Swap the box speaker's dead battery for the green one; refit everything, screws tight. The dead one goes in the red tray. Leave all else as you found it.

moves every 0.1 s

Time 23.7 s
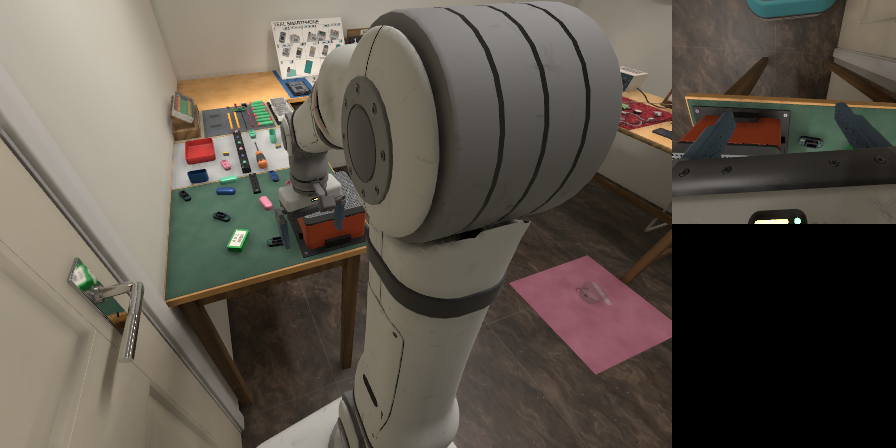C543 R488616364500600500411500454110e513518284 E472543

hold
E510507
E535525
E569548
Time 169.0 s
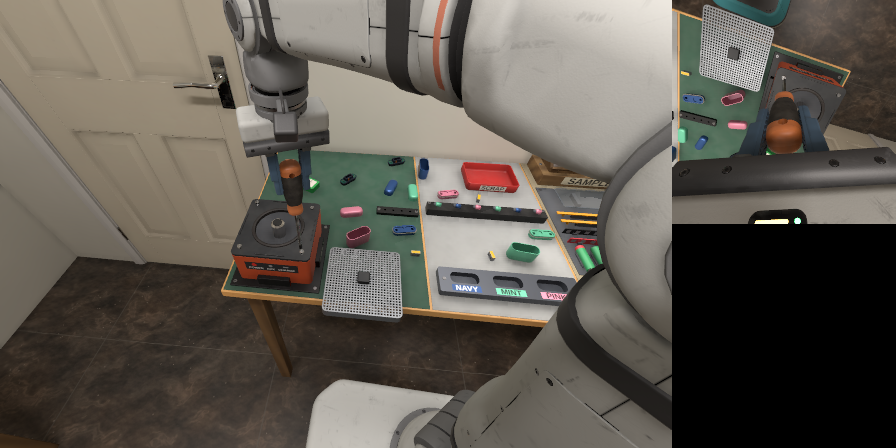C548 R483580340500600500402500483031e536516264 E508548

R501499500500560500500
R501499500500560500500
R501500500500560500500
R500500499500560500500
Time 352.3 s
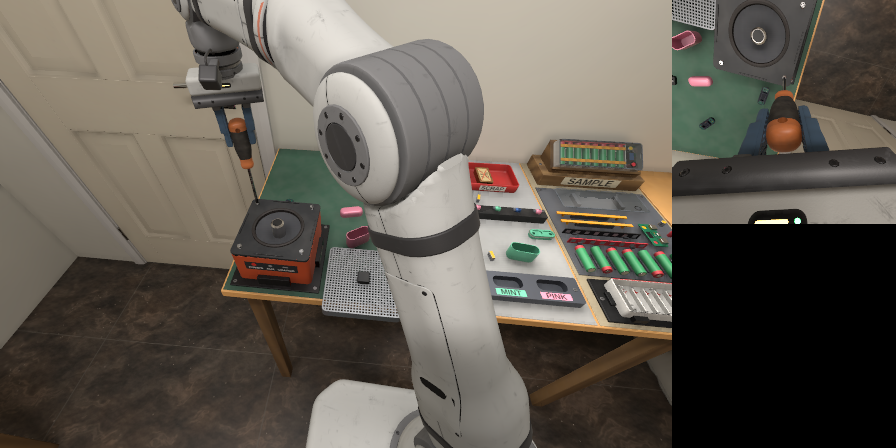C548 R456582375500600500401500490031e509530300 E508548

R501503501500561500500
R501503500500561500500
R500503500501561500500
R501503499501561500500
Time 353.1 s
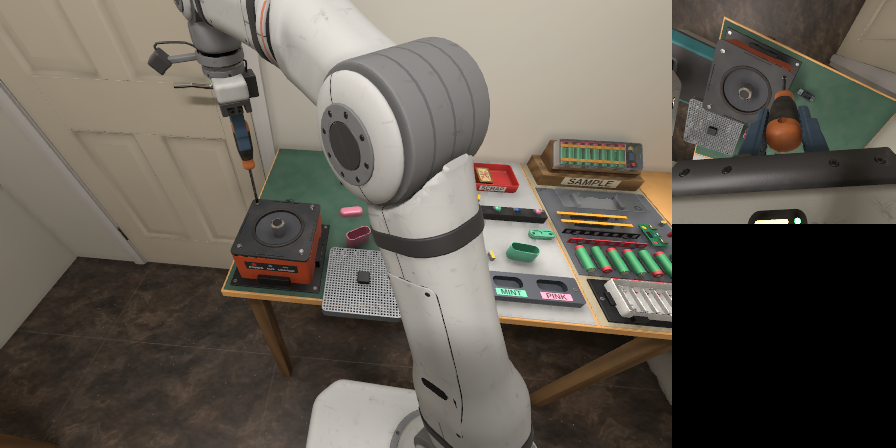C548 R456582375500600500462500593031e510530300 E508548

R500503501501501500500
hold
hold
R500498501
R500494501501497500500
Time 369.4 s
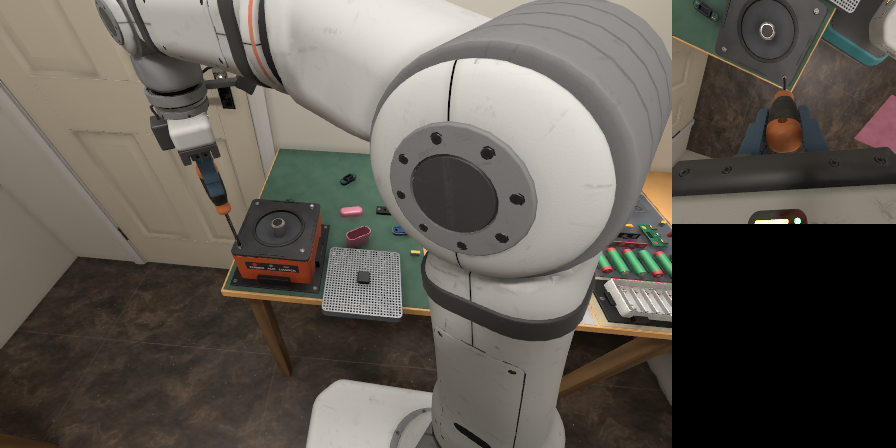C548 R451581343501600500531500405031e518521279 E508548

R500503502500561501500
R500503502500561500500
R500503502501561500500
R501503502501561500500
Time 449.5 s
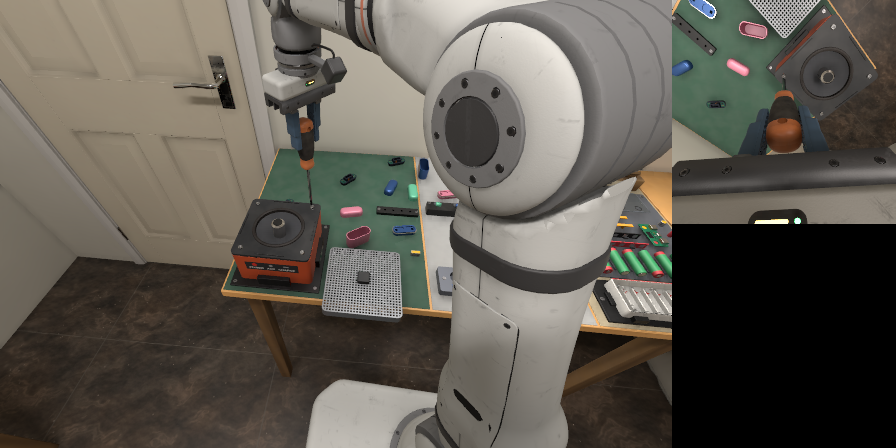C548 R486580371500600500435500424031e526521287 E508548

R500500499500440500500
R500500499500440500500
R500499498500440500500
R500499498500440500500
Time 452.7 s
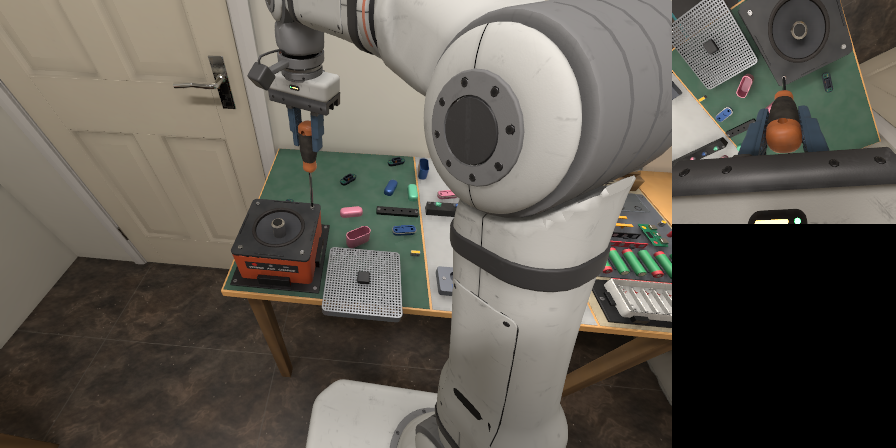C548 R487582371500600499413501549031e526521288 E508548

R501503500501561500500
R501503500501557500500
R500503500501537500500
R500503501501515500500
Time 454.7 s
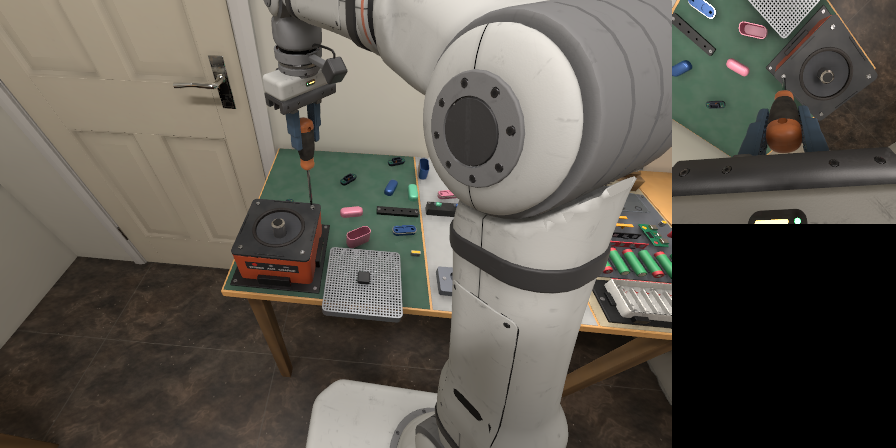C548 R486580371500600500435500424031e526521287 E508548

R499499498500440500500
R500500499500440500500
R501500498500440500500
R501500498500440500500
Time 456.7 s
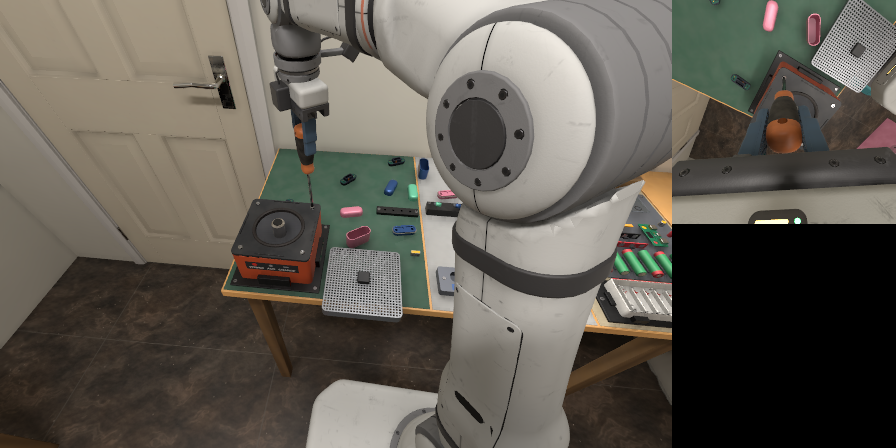C548 R486582370501600501537500407031e526521287 E508548

R499503502499561501500
R499503502499561500500
R500503502500561501500
R500503502500561501500
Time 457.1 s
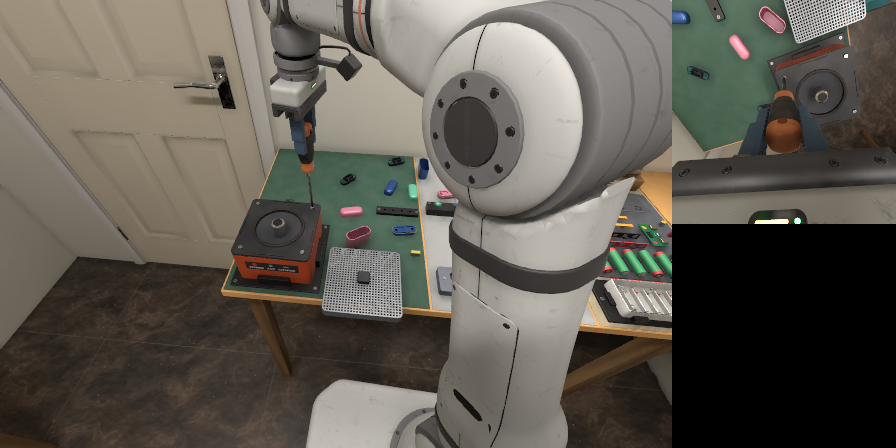C548 R486582371501600500454500411031e526521287 E508548

R500503502500561501500
R500503502500561500500
R501503501501561500500
R501503501501561501500
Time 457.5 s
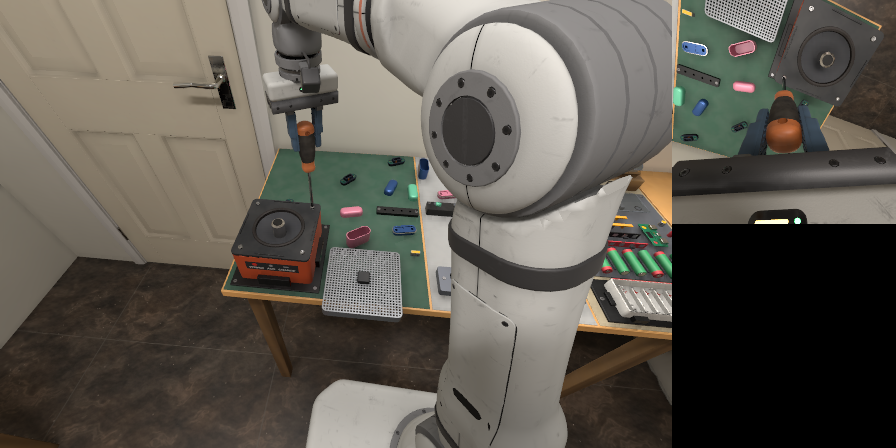C548 R487582371501600500403501477031e526521288 E508548

R501503501501561501500
R501503501500561500500
R501503501501561500500
R501503500501561500500
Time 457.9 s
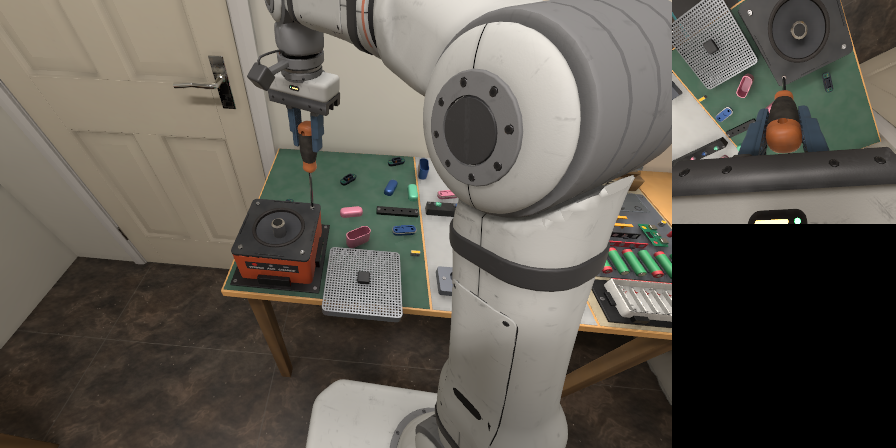C548 R487582371500600499419501558031e526521288 E508548

R501503500501561500500
R501503500501557500500
R500503500501537500500
R500503500501515500500
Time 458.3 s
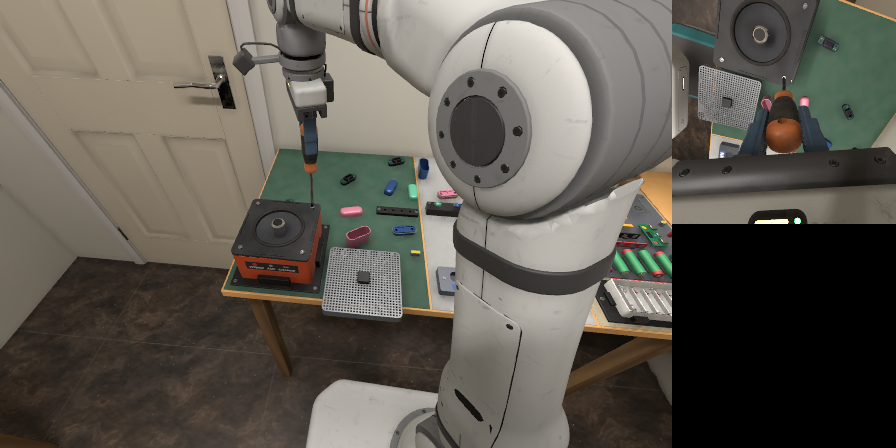C548 R488582371500600499475501597031e526521287 E508548

hold
hold
R500498501
R500494501500497500500
R499494502500477500500
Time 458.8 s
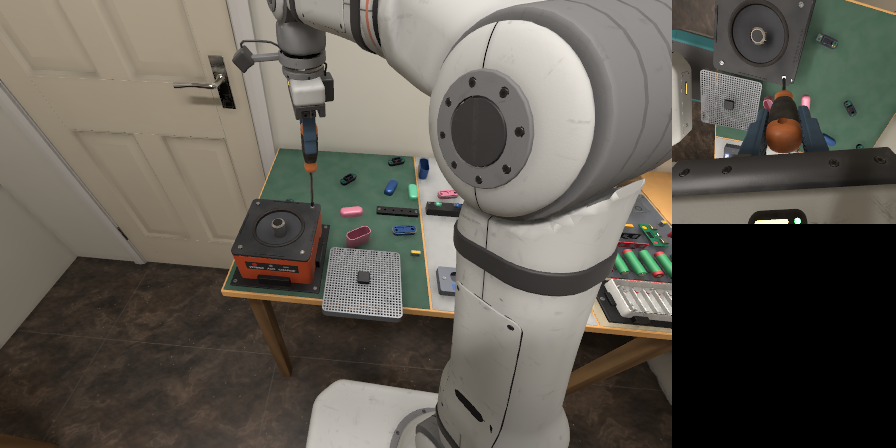C548 R488581371500600500479500598031e527521287 E508548

R499497501501455500500
R499500501500443500500
R499499501500441500500
R498499501500440500500
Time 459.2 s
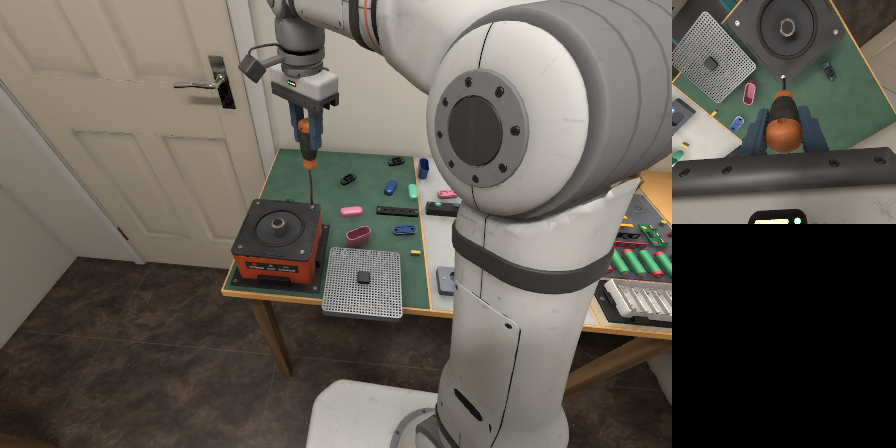C548 R487580372500600500419500559031e526521287 E508548

R498500500500440500500
R498500499500440500500
R499500500500440500500
R499499500500440500500
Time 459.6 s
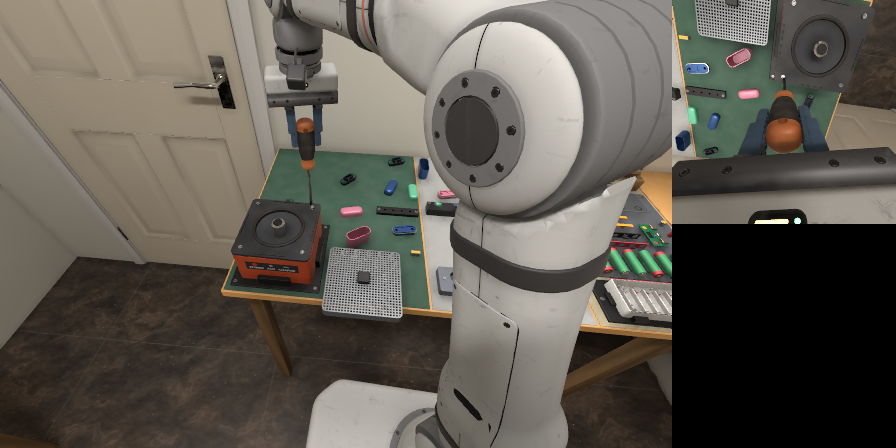C548 R487580372500600500403500477031e526521288 E508548

R499499499500441500500
R499499498500441500500
R499500498500440500500
R500500498500440500500
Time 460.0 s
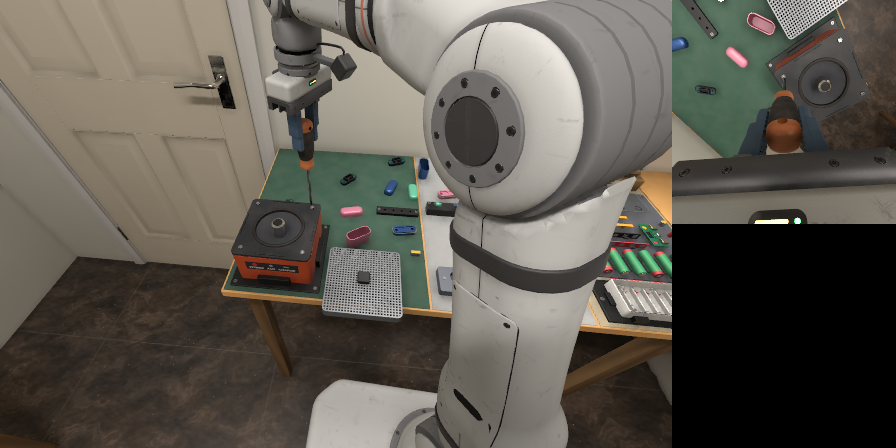C548 R486580371500600500444500417031e526521287 E508548

R500500498500440500500
R500499498500440500500
R500499499500440500500
R501500499500440500500
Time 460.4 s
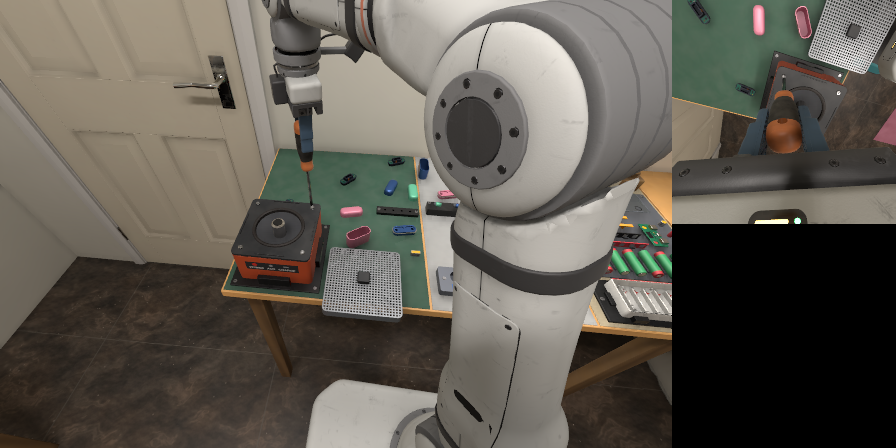C548 R486580370500600499536499407031e526521287 E508548

R502500499500440500500
R502500499500440500500
R501499499500441500500
R501499499500441500500
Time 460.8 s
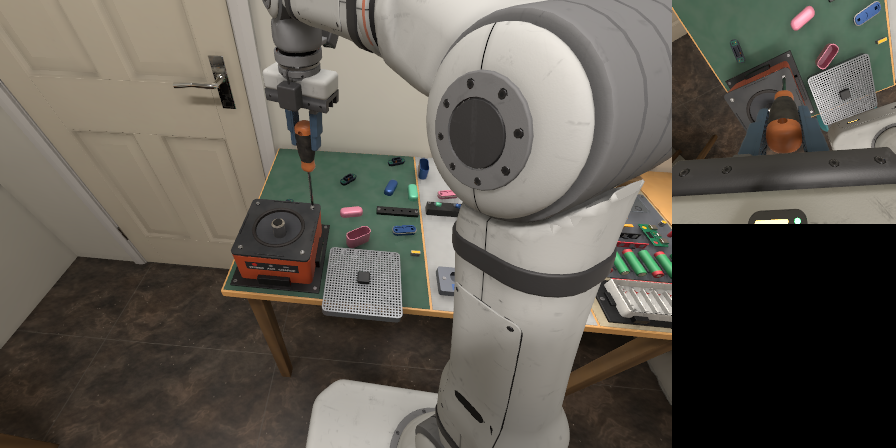C548 R487580370501600500594499466031e526521287 E508548

R502500500500444501500
R502505500500463501500
R500508500500489500500
R499506500500521500500
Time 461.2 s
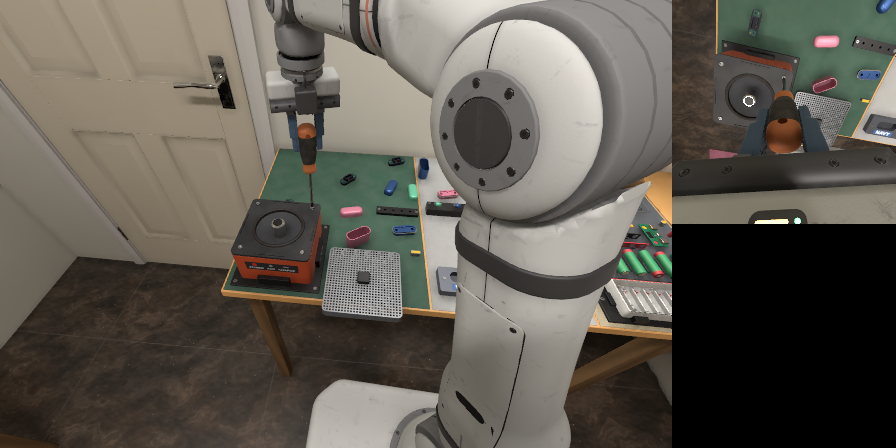C548 R487582370500600500598500517031e527521286 E508548

R499503500500546500500
R499503500500558500500
R498503500500561500500
R498503501500561500500
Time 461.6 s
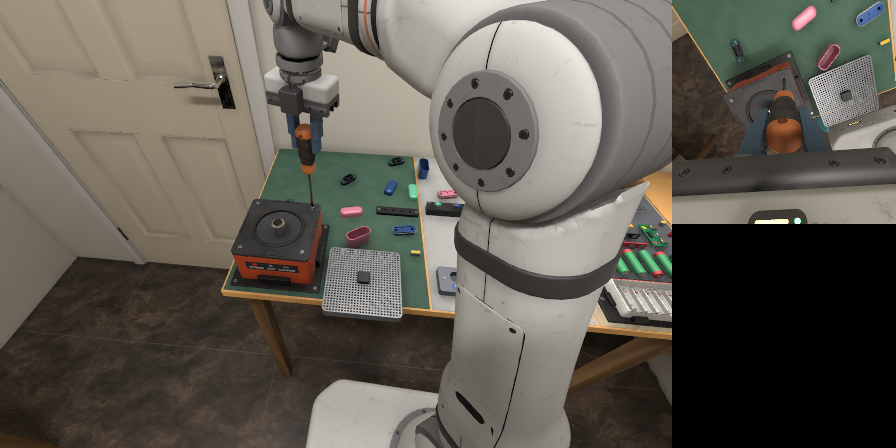C548 R487582370500600500590500457031e526521286 E508548

R498503501500561500500
R498503502499561500500
R499503502500561500500
R499503502500561501500
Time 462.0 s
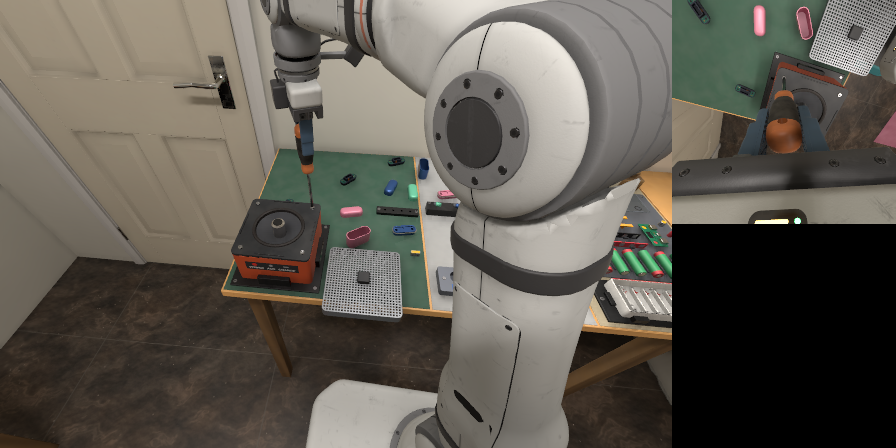C548 R486582371501600500527500404031e526521287 E508548

R500503502500561501500
R500503502500561501500
R500503502500561500500
R500503502500561500500
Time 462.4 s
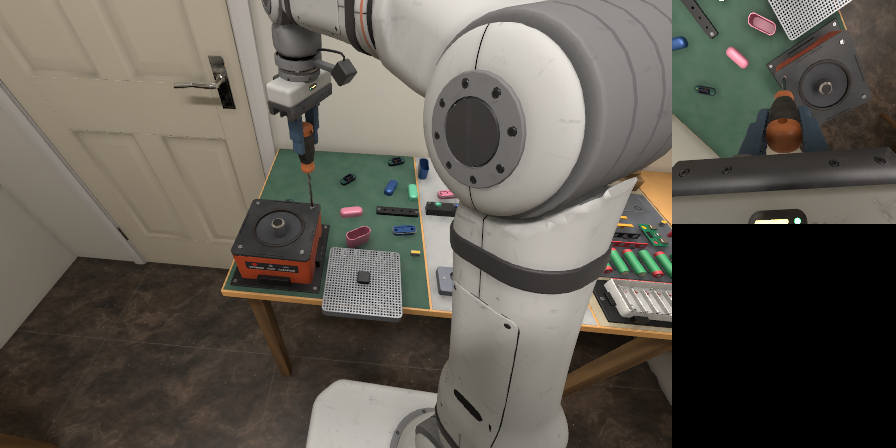C548 R486582371500600500445500417031e526521288 E508548

R500503502500561500500
R501503501500561501500
R501503501501561501500
R501503501501561500500
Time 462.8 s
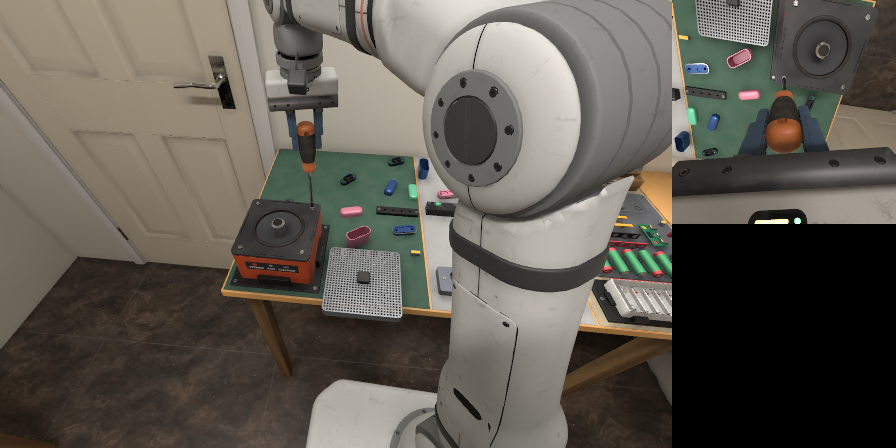C548 R487582371500600500401500487031e526521288 E508548

R501503501500561500500
R501503500501561500500
R501503500501561500500
R501503500501561500500
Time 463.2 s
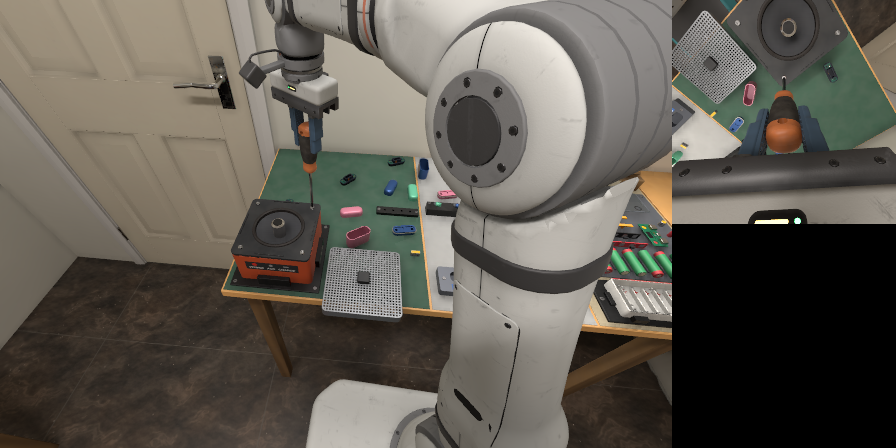C548 R487582371500600500433500574031e526521288 E508548

R501503500500557500500
R500503500501537500500
R500503500501515500500
hold
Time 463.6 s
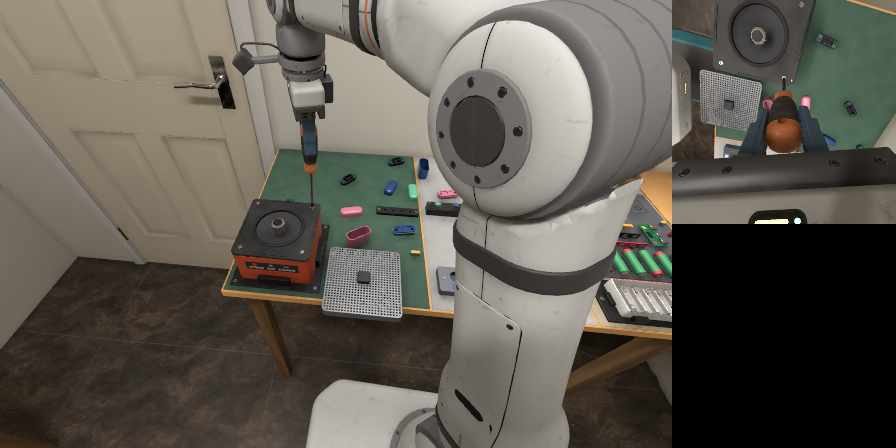C548 R488582371500600500480500598031e526521287 E508548

hold
R500498501
R499494501500497500500
R499494501500477500500
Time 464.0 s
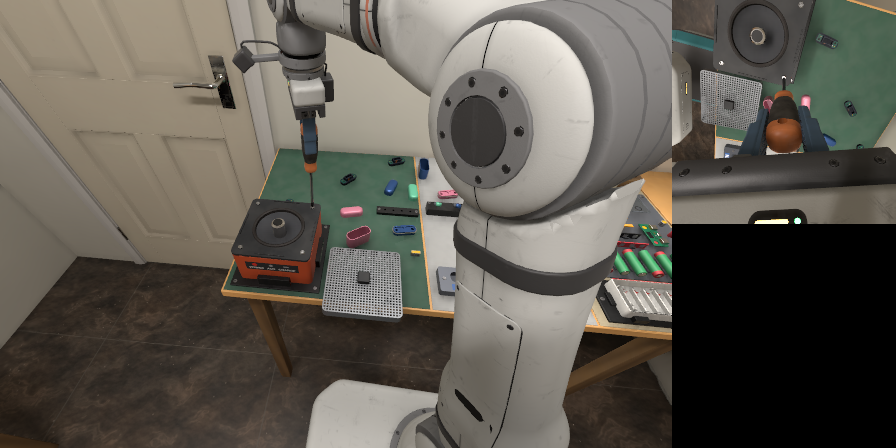C548 R488581371500600499480501598031e527521287 E508548

R499497501501455500500
R499499501500443500500
R499499501500440500500
R499500501500440500500
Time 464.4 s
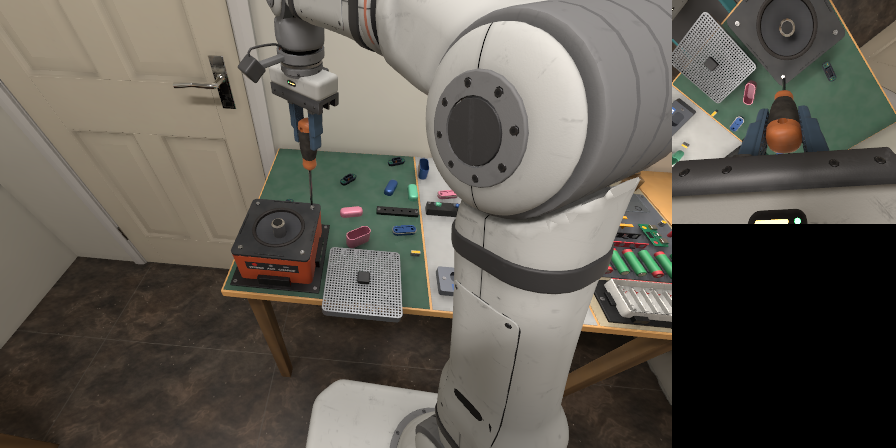C548 R487580371500600500419500559031e526521287 E508548

R499500500500440500500
R498500500500440500500
R498499500500440500500
R498499499500441500500
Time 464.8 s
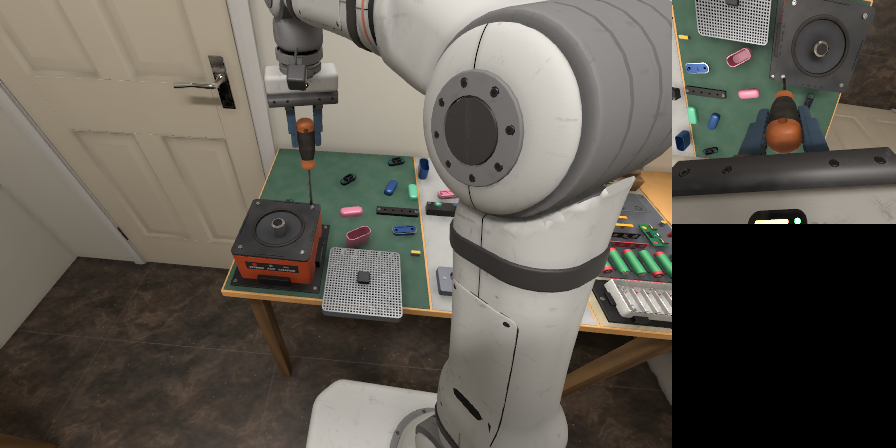C548 R487580372500600500401500488031e526521288 E508548

R499499499500441500500
R499500499500440500500
R499500499500440500500
R500500498500440500500
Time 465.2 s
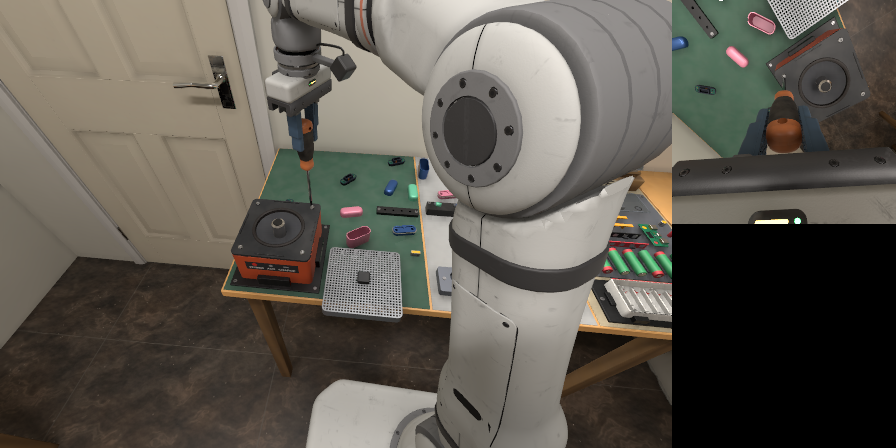C548 R486580371500600500444500417031e526521288 E508548

R500499498500440500500
R501499498500440500500
R500500498500440500500
R501500498500440500500
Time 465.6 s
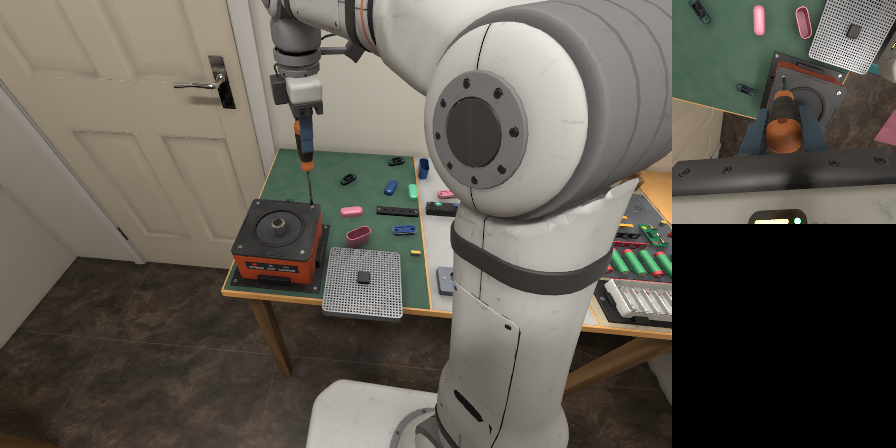C548 R486580371500600500526499403031e526521287 E508548

R501500499500440500500
R502500499500441500500
R502500499500441500500
R502499500500440501500
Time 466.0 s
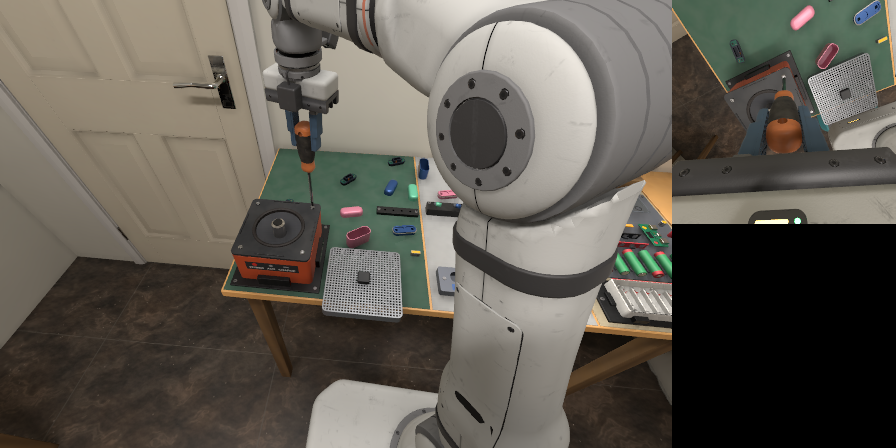C548 R487581370501600500594499466031e526521286 E508548

R501500500500444501500
R501504500500464500500
R500508499500489500500
R499506500500521500500
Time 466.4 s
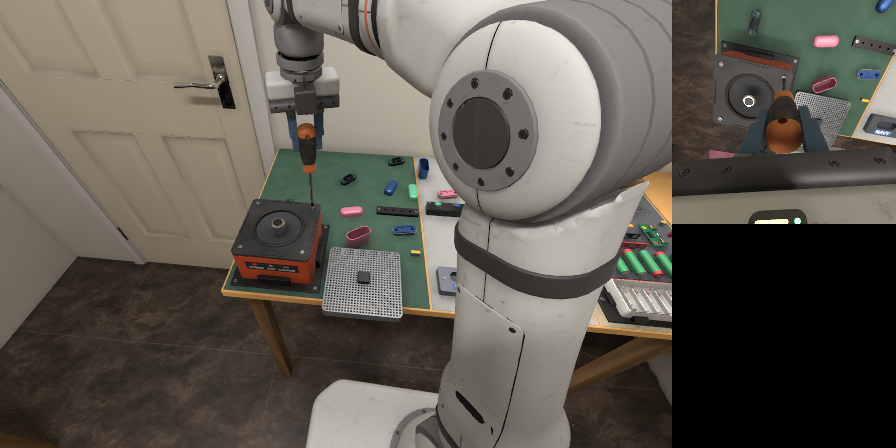C548 R487582370500600500599500517031e527521286 E508548

R499503500500546500500
R498503500500558500500
R498503501500560500500
R498503501500561500500
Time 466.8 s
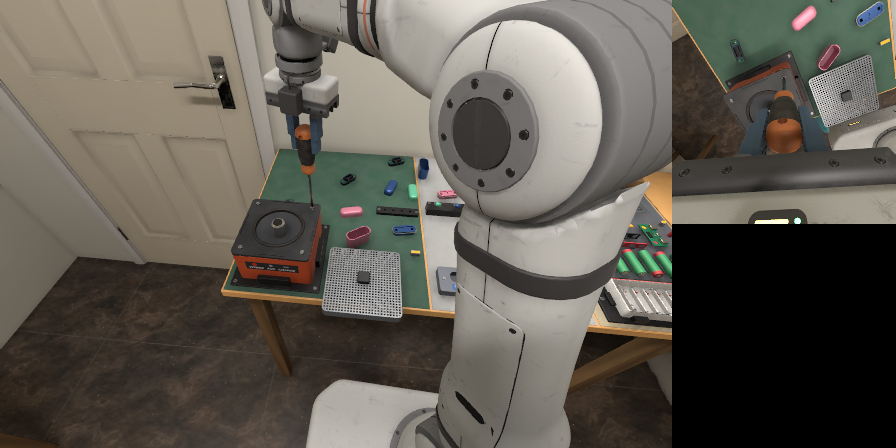C548 R487582370500600500585500448031e526521286 E508548

R499503502500561500500
R499503501500561500500
R499503502500561501500
R499503502500561500500
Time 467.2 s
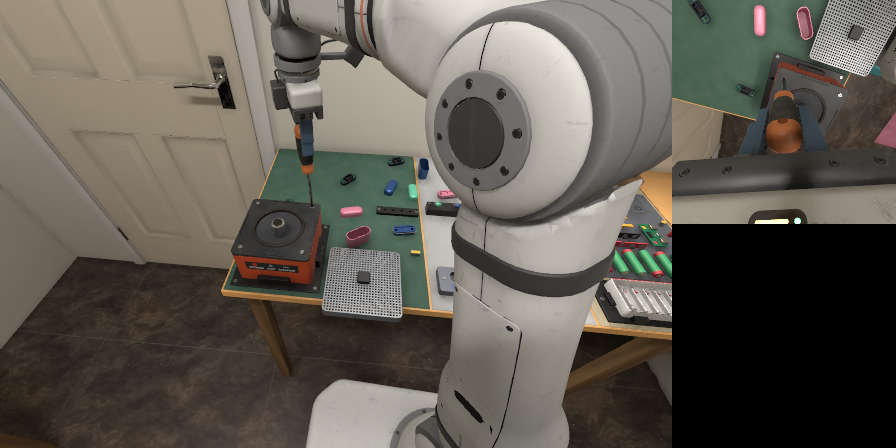C548 R486582370501600500527500404031e526521287 E508548

R499503502500561501500
R500503502500561501500
R501503502500561501500
R500503502500561501500
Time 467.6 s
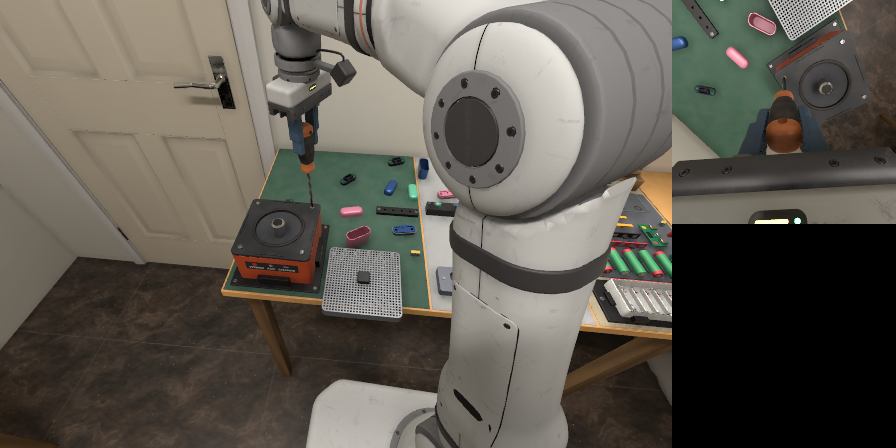C548 R486582371501600500436500423031e526521288 E508548

R500503502500561500500
R501503501500561500500
R501503501501561501500
R502503501501561501500
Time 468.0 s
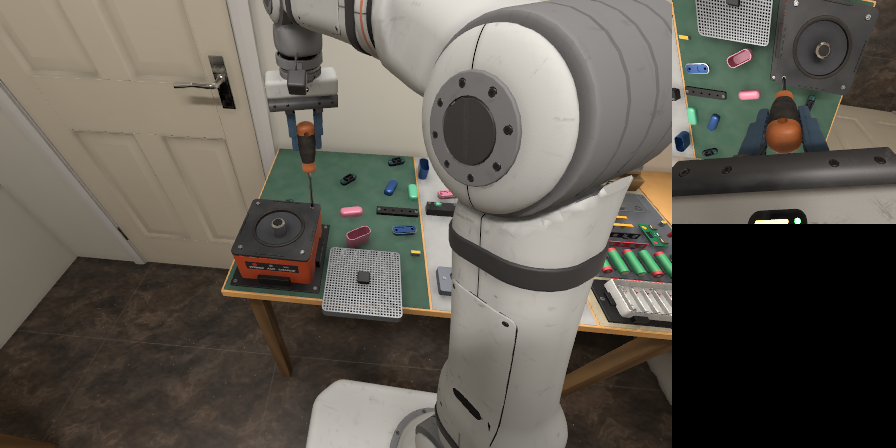C548 R487582371501600500401501487031e526521288 E508548

R501503501500561500500
R501503501500561500500
R501503500501561500500
R501503499501561500500
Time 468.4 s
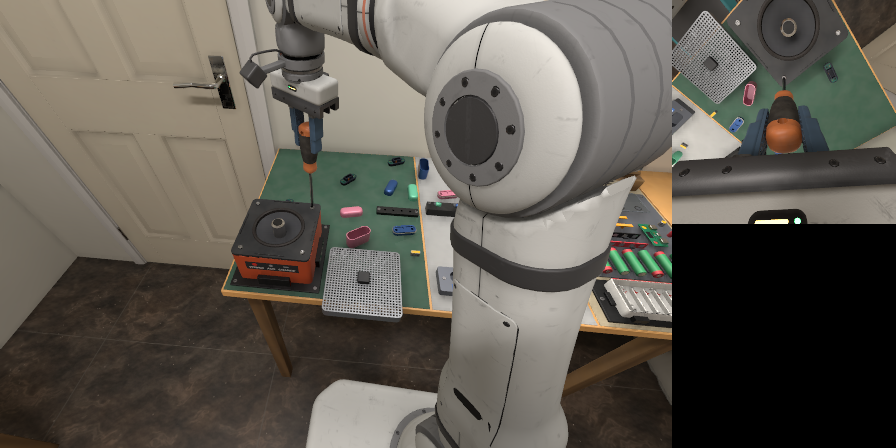C548 R487582371500600499433501574031e526521288 E508548

R500503499501557500500
R500503500501537500500
R500503501500515500500
hold
